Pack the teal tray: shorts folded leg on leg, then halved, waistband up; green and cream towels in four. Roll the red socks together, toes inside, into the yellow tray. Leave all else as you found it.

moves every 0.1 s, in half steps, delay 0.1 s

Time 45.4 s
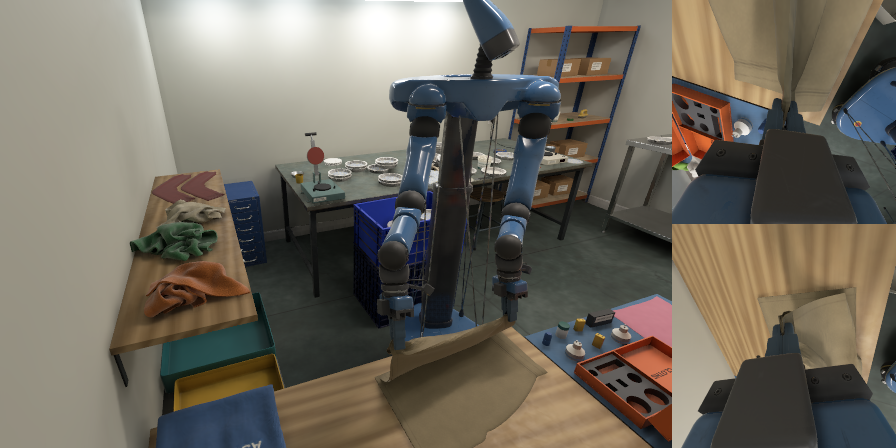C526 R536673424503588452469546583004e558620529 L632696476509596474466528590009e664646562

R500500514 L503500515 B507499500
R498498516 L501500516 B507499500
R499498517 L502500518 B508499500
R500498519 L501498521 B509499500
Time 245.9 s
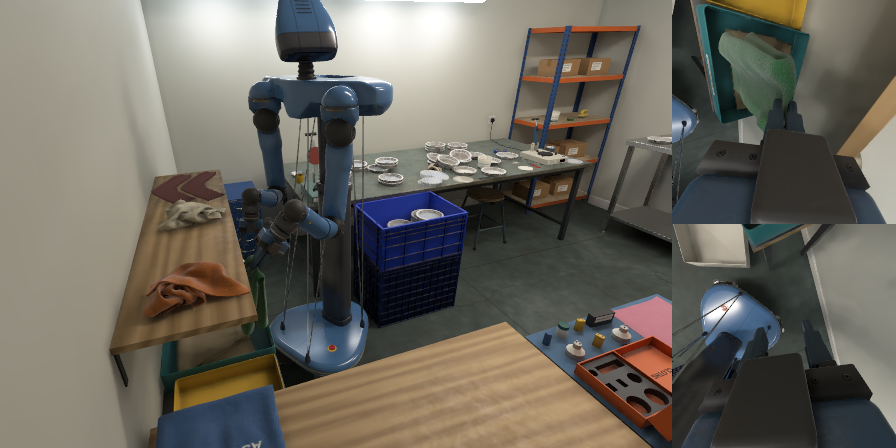C526 R404696593492598481402489486051e423664679 L429661502439575476429434473008e493662577

L506484501
L500494500
hold
L500498500
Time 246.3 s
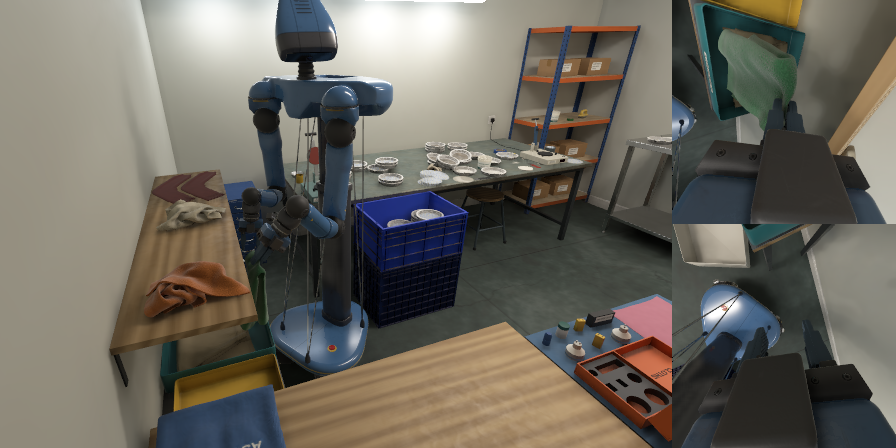C526 R404696593492598481402489486051e423664679 L430658503438574476430433474008e493662576

hold
hold
hold
hold
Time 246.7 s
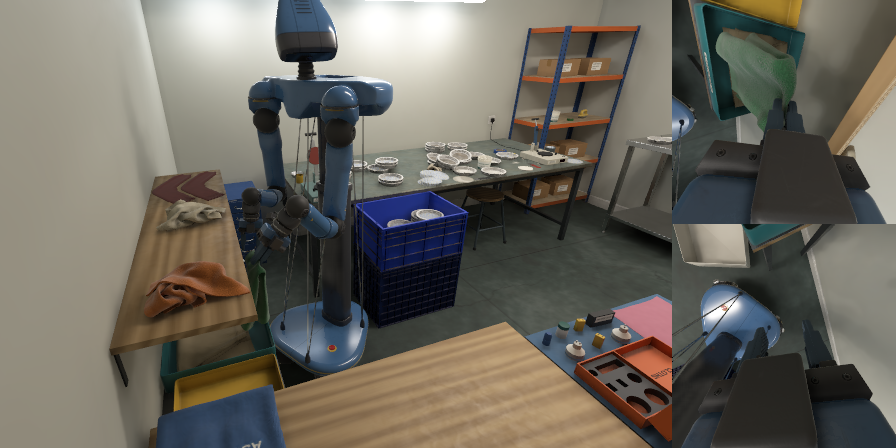C526 R404696593492598481402489486051e423664679 L430658503438574476430433474008e493662576

hold
hold
hold
hold
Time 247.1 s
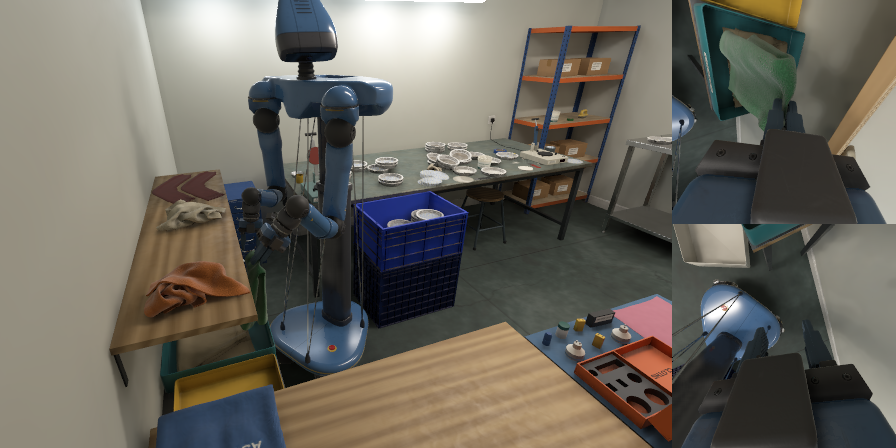C526 R404696593492598481402489486051e423664679 L430658503438574476430433474008e493662576

hold
hold
hold
hold
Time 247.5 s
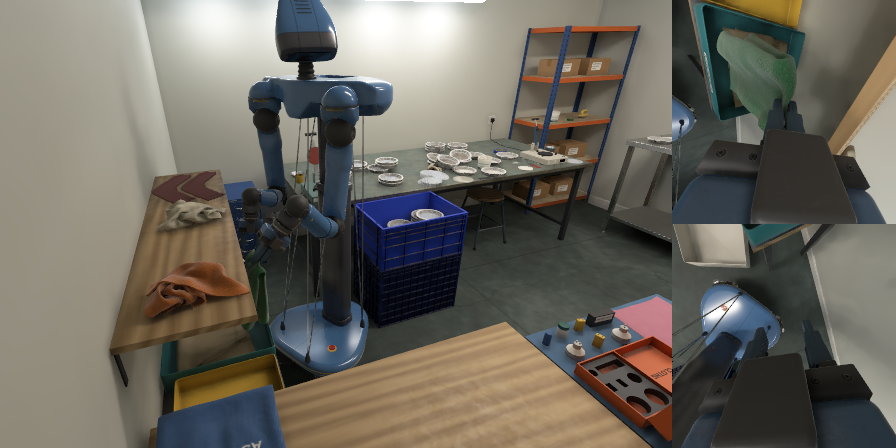C526 R404696593492598481402489486051e423664679 L430658503438574476430433474008e493662576

hold
hold
hold
hold
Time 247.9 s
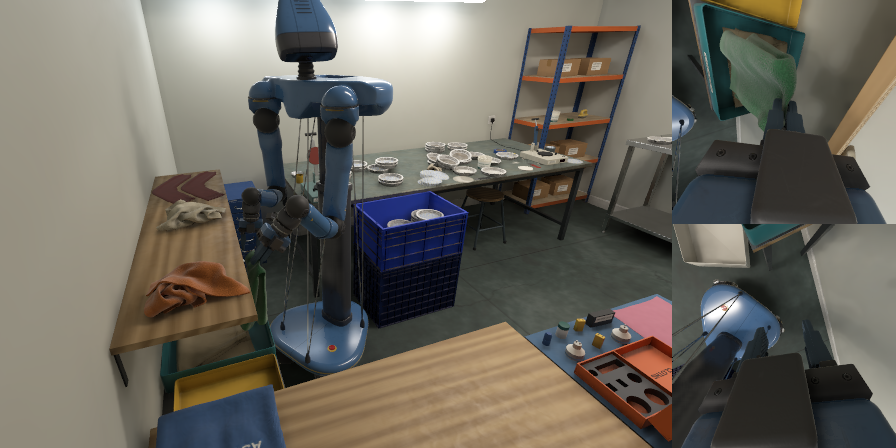C526 R404696593492598481402489486051e423664679 L430658503438574476430433474008e493662576

hold
hold
hold
hold
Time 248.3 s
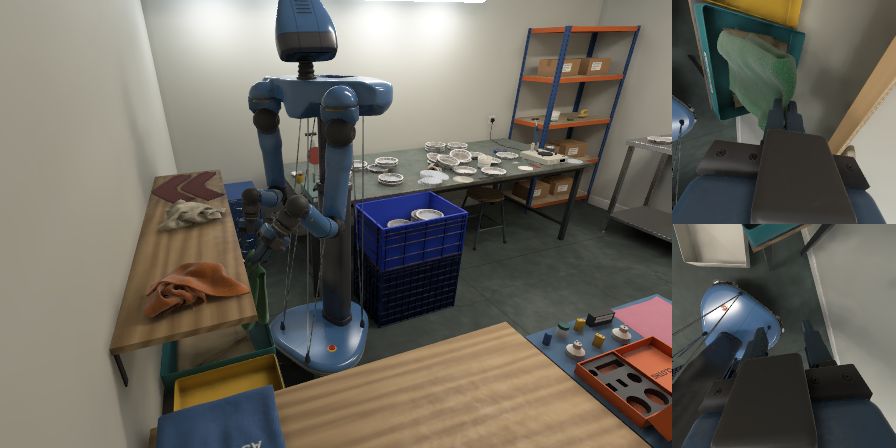C526 R404696593492598481402489486051e423664679 L430658503438574476430433474008e493662576

hold
B500500499
B496505489
B489514472
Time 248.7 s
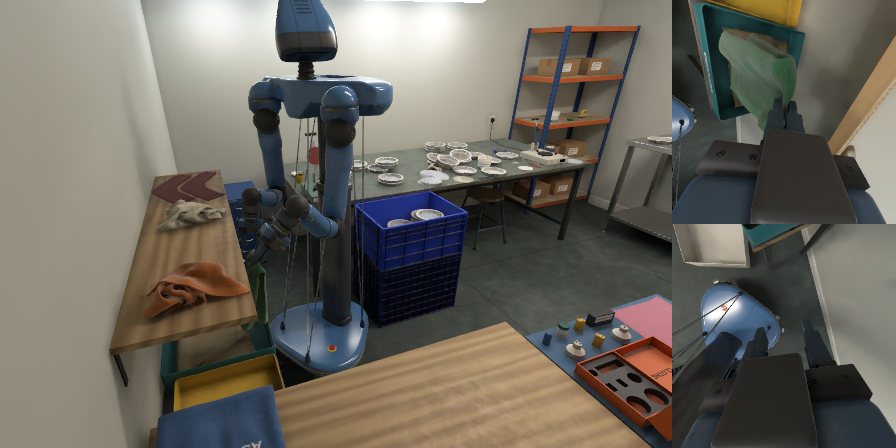C526 R404696593492598481402489486051e423664679 L430658503438574476430433474008e493662576

B483523456
L510498501499500503500 B481526451
B483523458
B489514473
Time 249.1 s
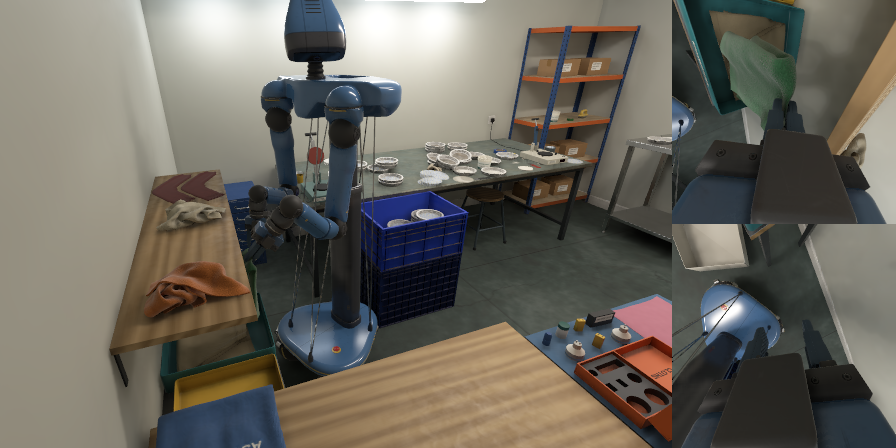C526 R410696602489598482401489499051e437664684 L424658509435574485428433483008e495662573

B495506488
B494505489
B486512478
B477520465
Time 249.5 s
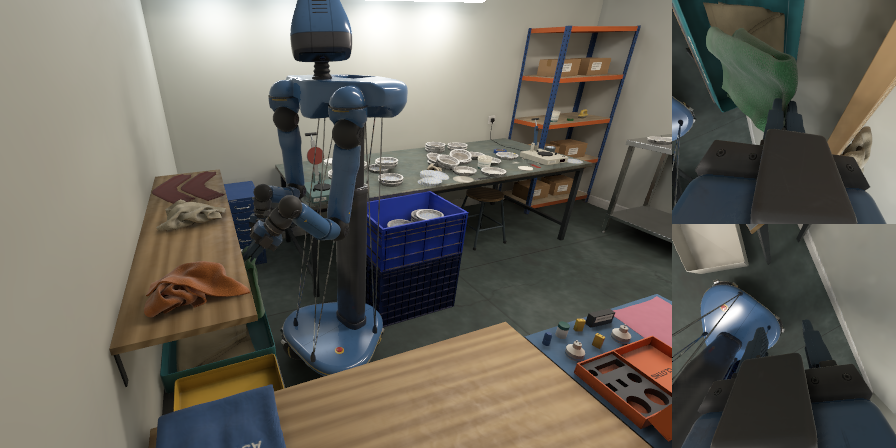C526 R412697605489598483401489504051e446664686 L421659511434574488427433487008e497662572

B471526458
L519492500 B469527457
B472525461
B479518470
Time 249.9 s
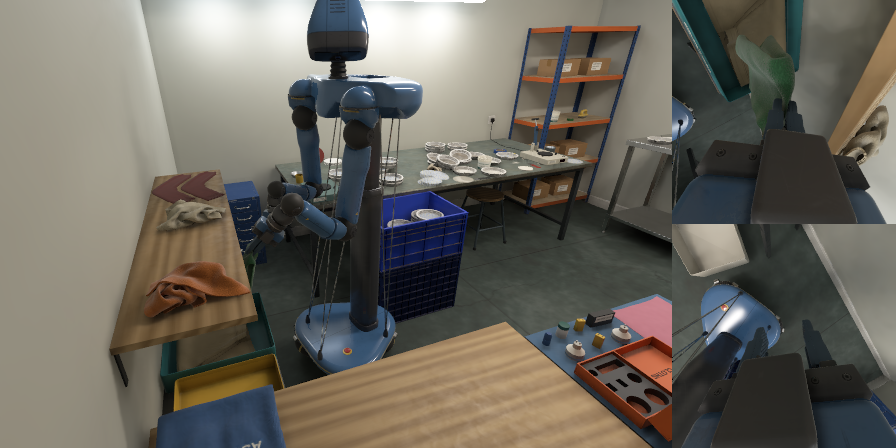C526 R426696614486598484402488517051e466664690 L424658520432574496426432496008e503662571

B489510482
B496503494
L492502503499502498500 B493504500
B483510500
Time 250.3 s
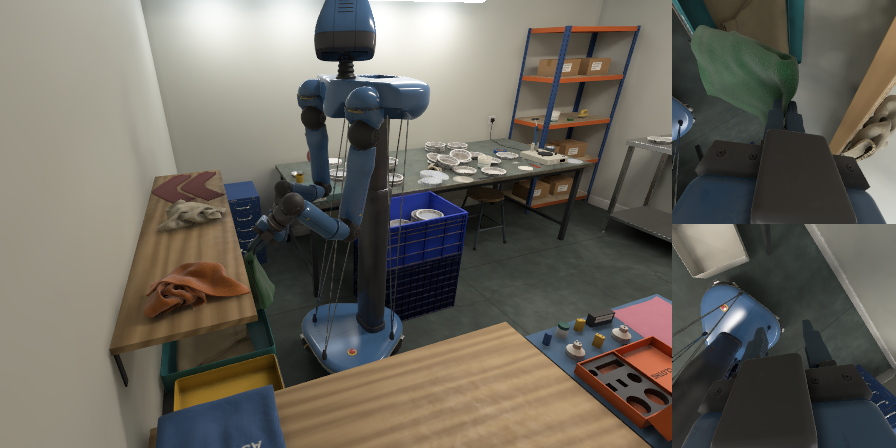C526 R430696616485598485403489521051e478664691 L423659523433574500426433500008e507662570

B471517498
B463521498
B459523498
B459524497
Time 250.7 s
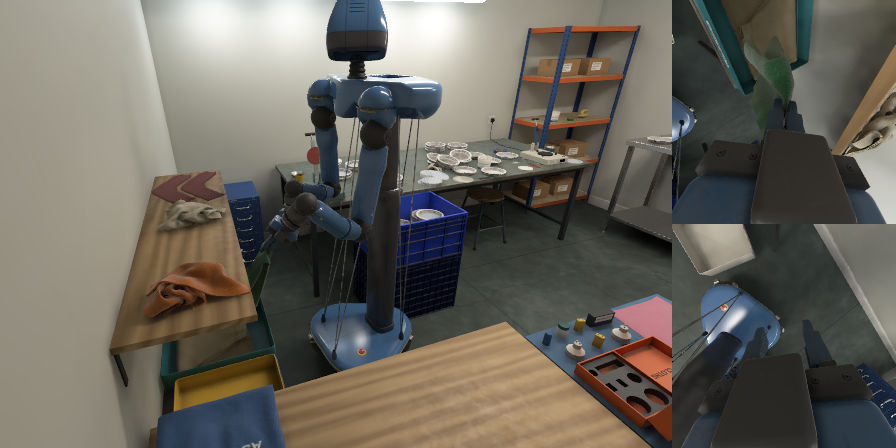C526 R445696616485598485403489521051e490664690 L438658523433574500426433500008e519662569

B463522497
B469518498
B477513499
B486508499
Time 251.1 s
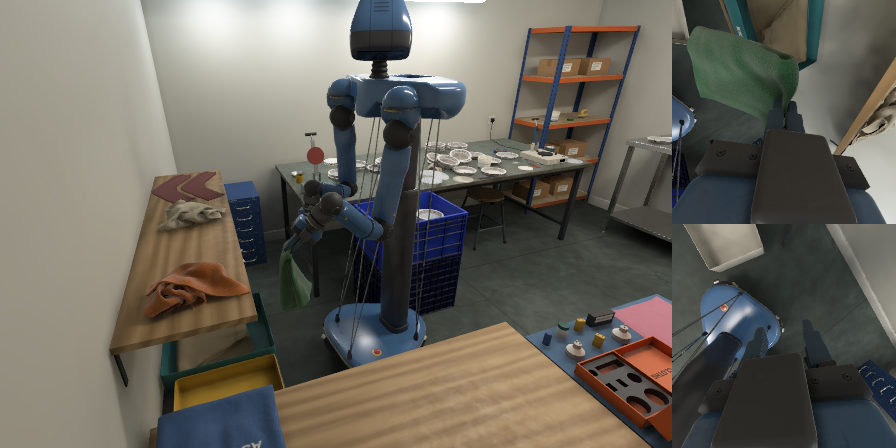C526 R464696616485598485403488522051e510664690 L456658523433574501426433501008e539662568

B494504499
B492505501
B482511503
B471518504
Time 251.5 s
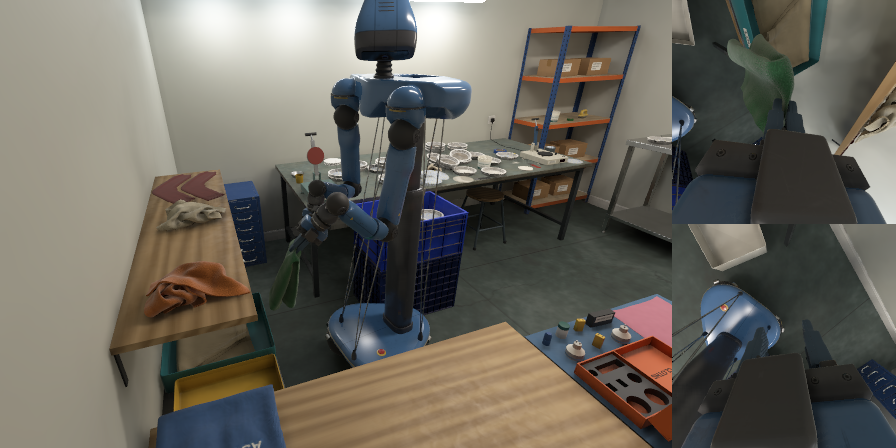C526 R468697616486598485403489522051e516663690 L459659523433574501426433501008e544662568

B465522504
B465522504
B470518504
B481512503
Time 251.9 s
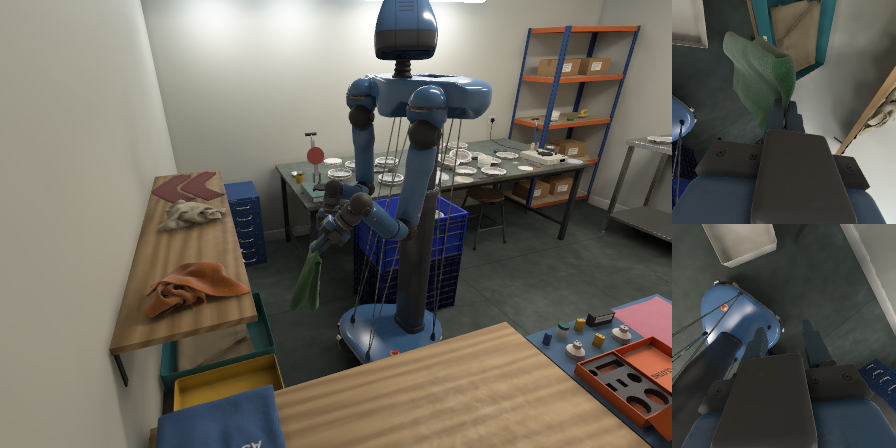C526 R487696613485598485403488521051e532664688 L481658520432574500426432500008e561662567

B493504501
hold
hold
hold
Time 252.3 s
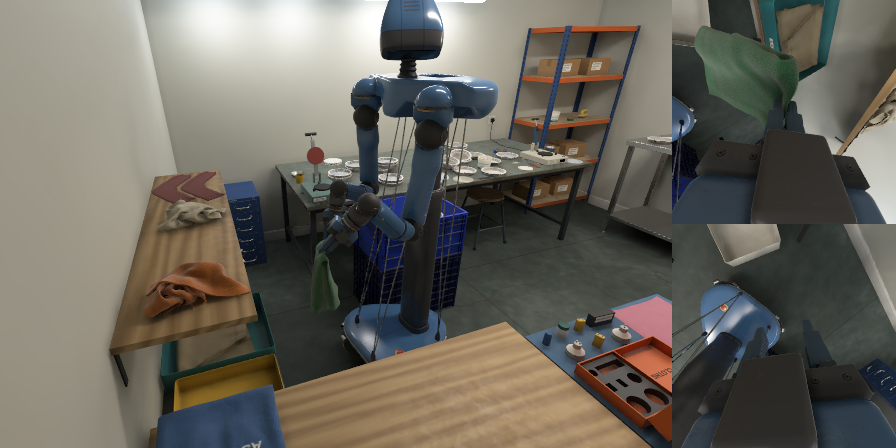C526 R490697613485598485403489521051e538664688 L483659520433574500426433500008e568662567

hold
hold
hold
hold
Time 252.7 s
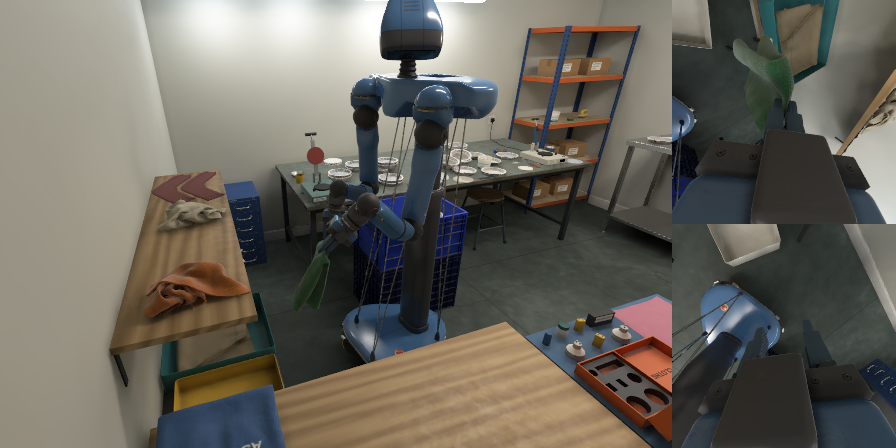C526 R490696613485598485403488520051e537664688 L484658520433574500426433500008e567662567

hold
hold
hold
hold
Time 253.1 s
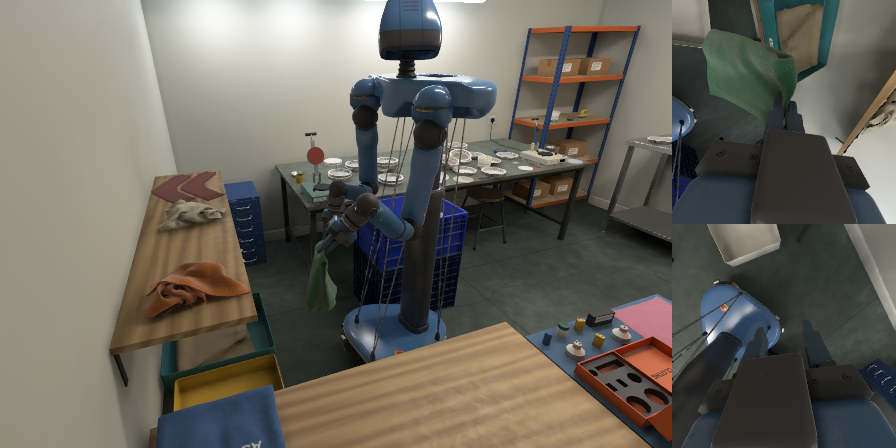C526 R490696613486598485403489521051e537664688 L483659520433574500426433500008e568662567

hold
hold
hold
R500494500e500494500 L500494500e500494500
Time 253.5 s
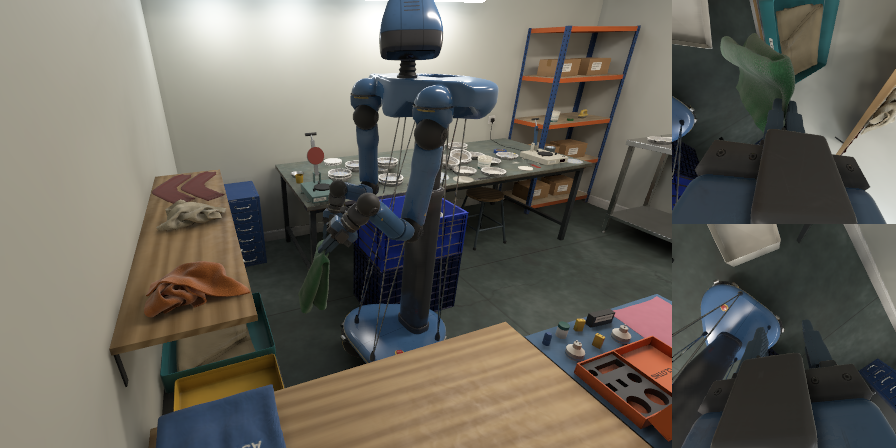C526 R490696613485598485403489521051e537664688 L483658520433574500426433500008e568662567

R500480500e500482500 L500480500e500482500
R500466500e500468500 L500464500e500468500
R500454500e499460498 L501454502e499460498
R501448502e498458497 L501448502e495458496
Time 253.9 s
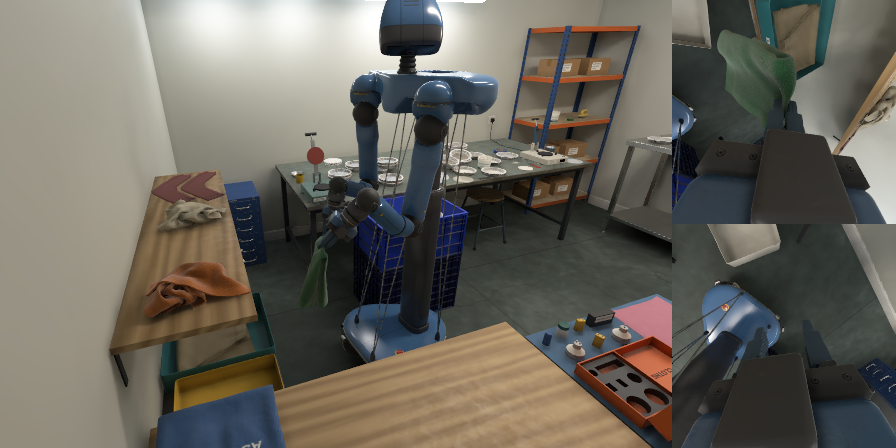C526 R490691613485598485403489521051e537660687 L483653520433574499426433500008e567658566

R501454502e499460498 L500454500e498458497
R500460500e500460500 L500458500e499460498
R500462500e500460500 L500460500e500460500
R500460500e500460500 L500460500e500460500
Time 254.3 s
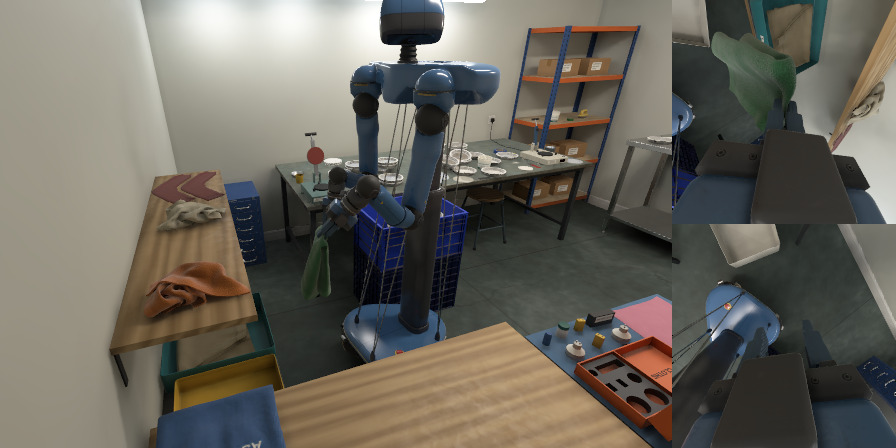C526 R490680613485598485403489521051e537651687 L483642520433574499426433500008e567649566

R500460500e500460500 L500460500e501460502
R500460500e500460500 L501460502e501460502
R500462500e501460502 L501462502e501460502
R501468502e502460503 L500468500e505462504
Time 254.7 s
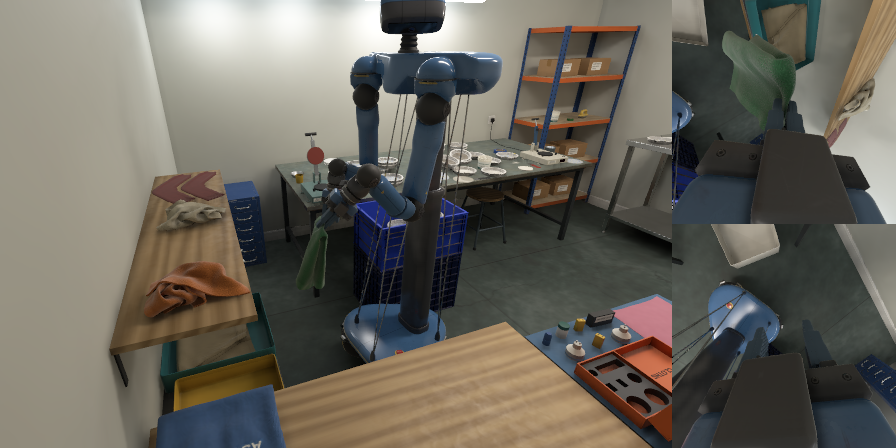C526 R490672613485598485403489521051e537642687 L483634520433574500426433500008e567640566

R501482502e503468505 L500482500e506472506
hold
hold
hold
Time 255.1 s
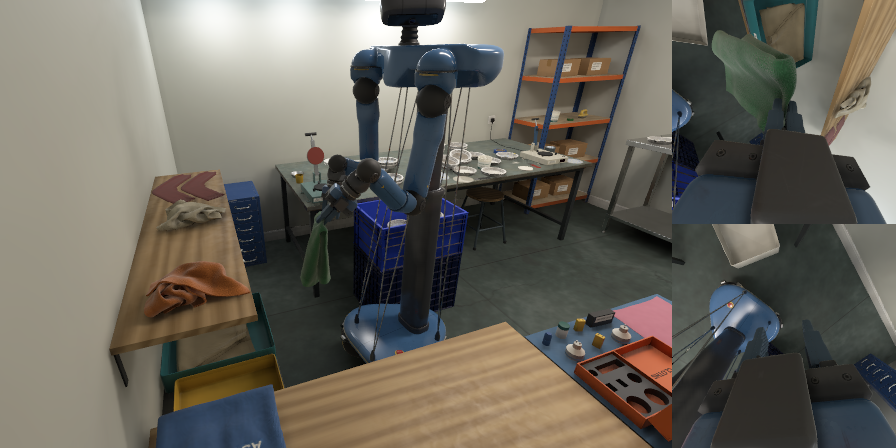C526 R490669613485598485403489521051e537635688 L483631520433574500426433500008e568634567

hold
hold
hold
hold
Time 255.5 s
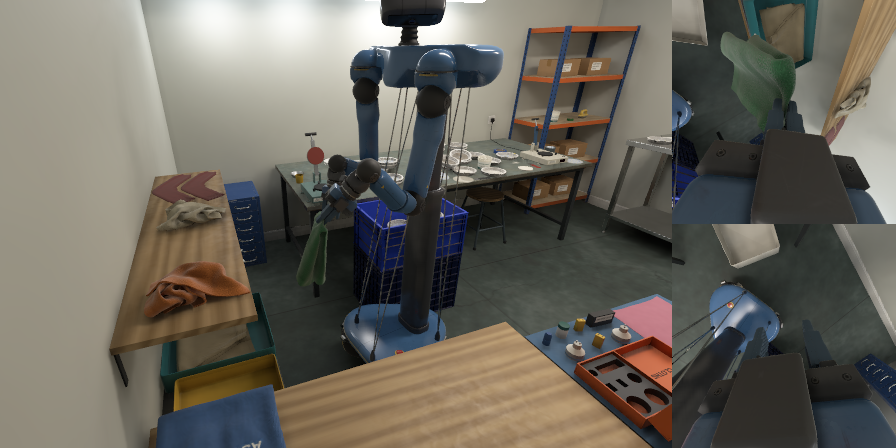C526 R490668613485598485403489521051e537636688 L483631520433574500426433500008e568634567

hold
hold
hold
B498503505
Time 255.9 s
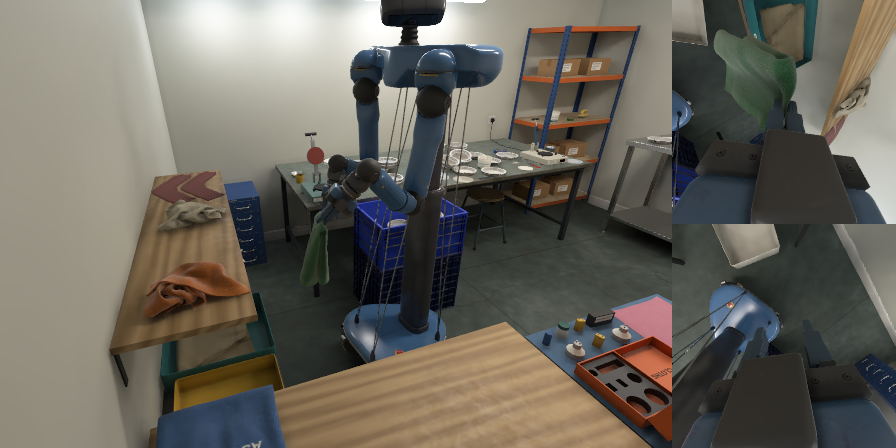C526 R490668613485598485403489521051e537636688 L483630520433574500426433500008e568634567

B493510518
B488518533
B483526546
B479531556
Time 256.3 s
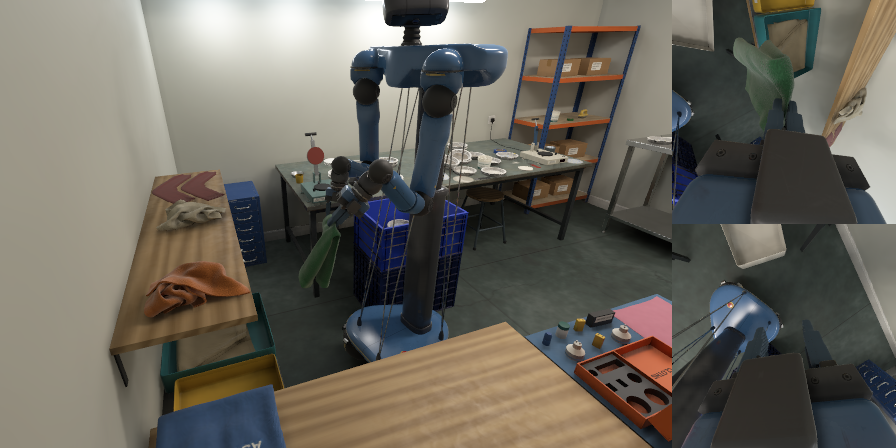C526 R496669605487598483401489514051e539636683 L496630511434575494426433495008e576634564

B476534561
B476533561
B478530557
L495496508 B481526550
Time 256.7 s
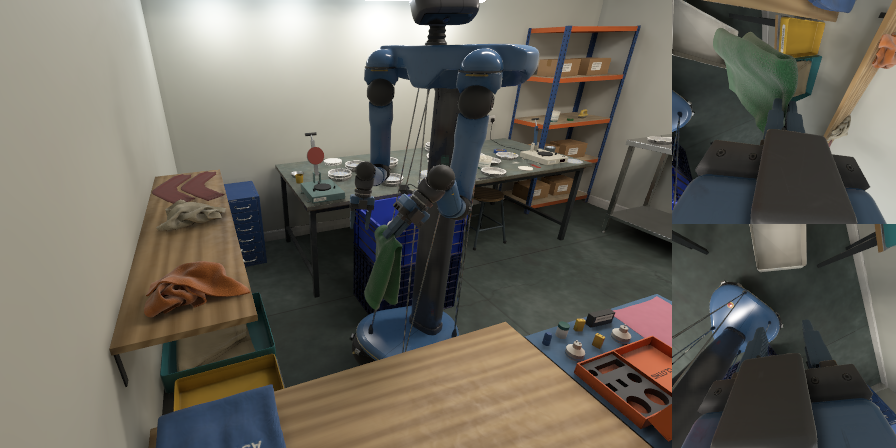C526 R523668582489598482401488495051e548636669 L540631490435574483428433481008e605634558

B486520538
B492512524
B498505511
B501504511
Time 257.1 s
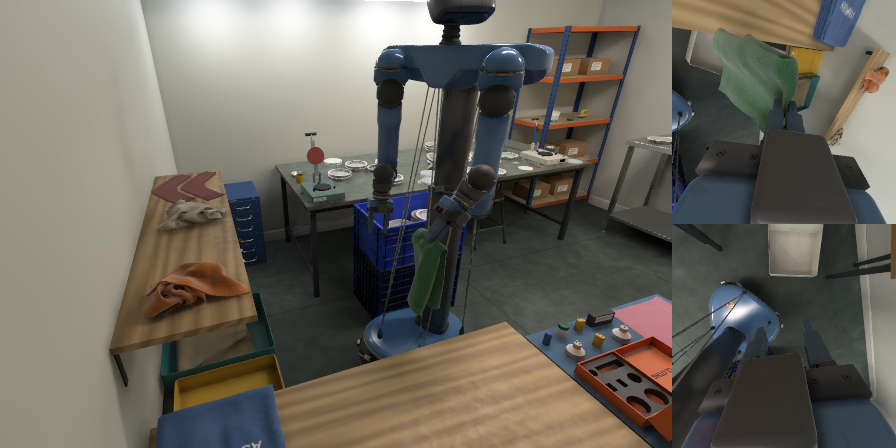C526 R538668574491598481402488485051e555636661 L565630484437574476431433474008e625634558

R493502500 B503510524
B505518541
B506524554
B505528562
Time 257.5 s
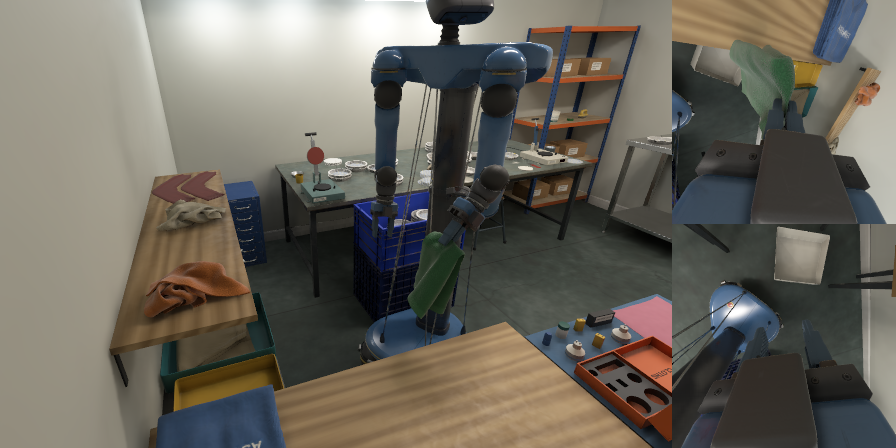C526 R543669564494598479403489476051e555636653 L578630477440574470433433468008e632634556

B505529566
B505528564
B505525558
B504520547
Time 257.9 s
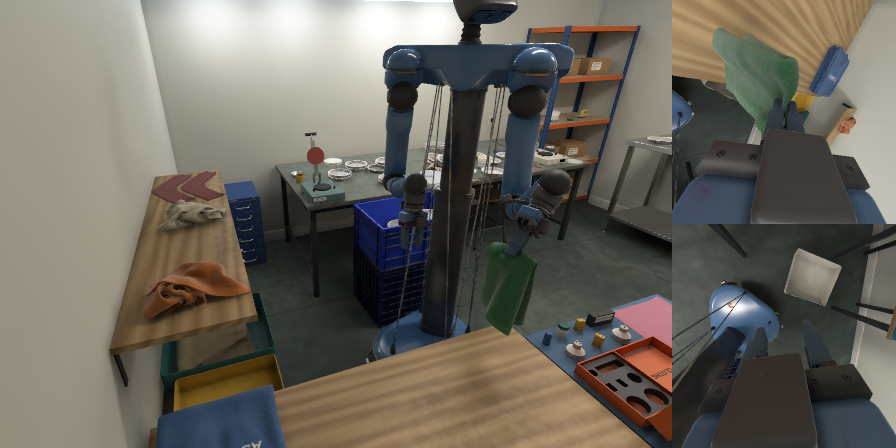C526 R568668542497598479410488457051e559636633 L619631463447574459441433455008e654634553

B503513533
B502506517
B504502508
B510504509
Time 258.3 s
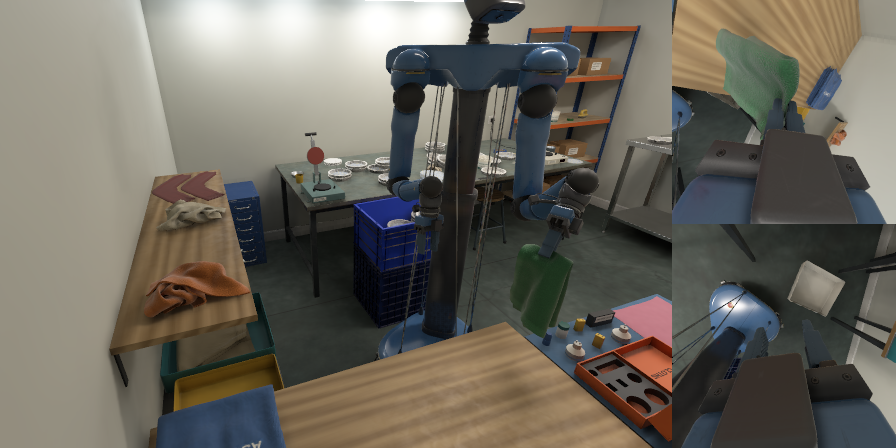C526 R578668535499598479414488450051e563636622 L636630461450574455445433450008e666634553

B519510516
B525514522
B527515524
B524513521
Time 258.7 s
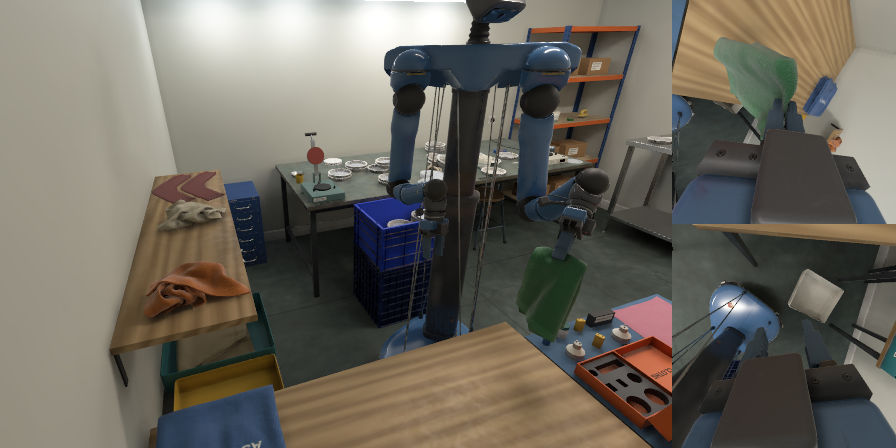C526 R582668524501598479417489445051e563635612 L644630454453574452447433448008e670634547

B516509514
hold
hold
hold
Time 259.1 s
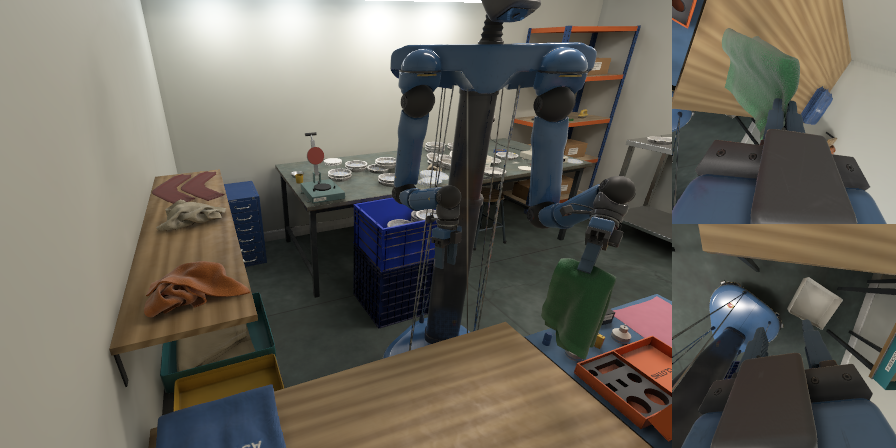C526 R588669514501598480419489442051e565636600 L652632445455574451450433445008e674634541

hold
hold
hold
hold
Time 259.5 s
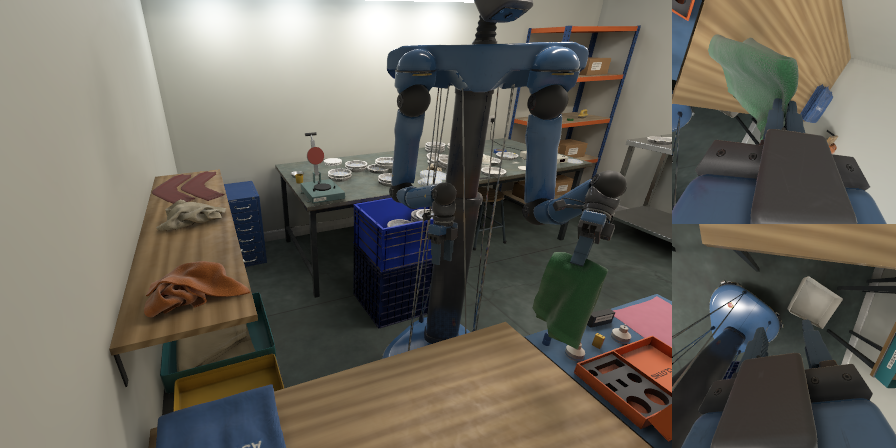C526 R587668517501598479419489443051e564635602 L651630449455574450449433446008e674634542

hold
hold
hold
hold
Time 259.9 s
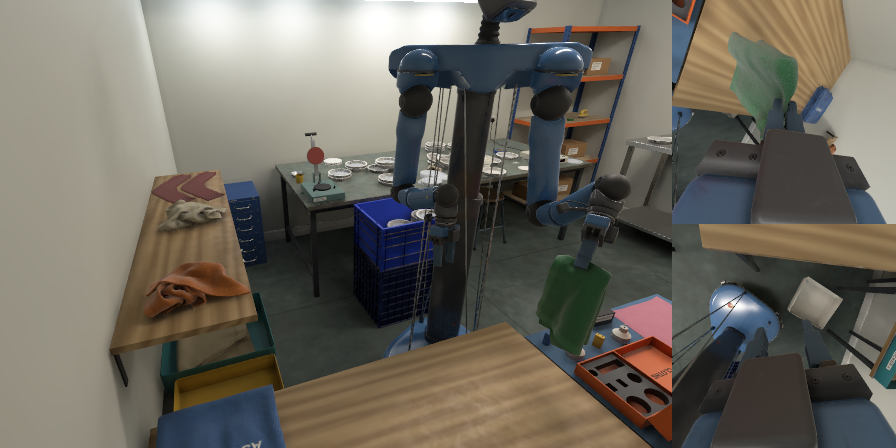C526 R587668516501598479419489443051e565636601 L651630447455574451449433446008e674634541

hold
hold
hold
hold
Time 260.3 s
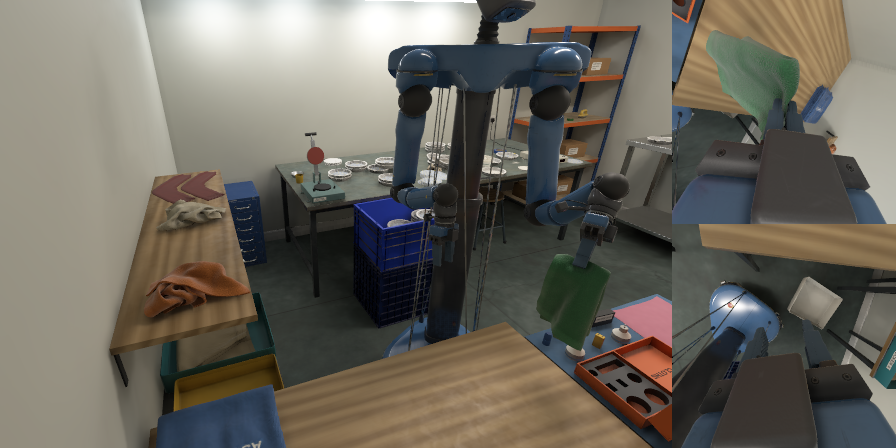C526 R587668516501598479419489443051e565636602 L651630448455574451449433446008e674634541

hold
hold
hold
hold
